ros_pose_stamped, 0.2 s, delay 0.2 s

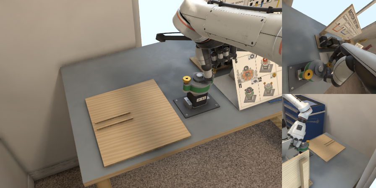R 542 -203 125, -21 -13 -97, 51 -86 1, 10, tips 23 44 155, 25 88 156, 9 64 90, -14 60 80, -31 59 73. Camera 107 315 635, 65 -35 -67, -53 -85 -7
pose: {position: {x: 0.5419, y: -0.2030, z: 0.1248}, orientation: {x: 0.957, y: 0.260, z: -0.121, w: 0.036}}
gripper: {position: 0.0102}
thumb: {thumb_x: 0.0233, thumb_y: 0.0445, thumb_z: 0.1546}
index: {index_x: 0.0249, index_y: 0.0879, index_z: 0.1561}
middle: {middle_x: 0.0091, middle_y: 0.0641, middle_z: 0.0903}
ring: {ring_x: -0.0138, ring_y: 0.0599, ring_z: 0.0804}
little: {little_x: -0.0314, little_y: 0.0586, little_z: 0.0729}

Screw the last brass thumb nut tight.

pose: {position: {x: 0.5453, y: -0.2050, z: 0.1261}, orientation: {x: 0.844, y: 0.520, z: -0.110, w: 0.072}}
gripper: {position: 0.0154}
thumb: {thumb_x: 0.0242, thumb_y: 0.0409, thumb_z: 0.1546}
index: {index_x: 0.0250, index_y: 0.0903, index_z: 0.1560}
middle: {middle_x: 0.0091, middle_y: 0.0641, middle_z: 0.0902}
ring: {ring_x: -0.0141, ring_y: 0.0603, ring_z: 0.0804}
little: {little_x: -0.0310, little_y: 0.0586, little_z: 0.0727}
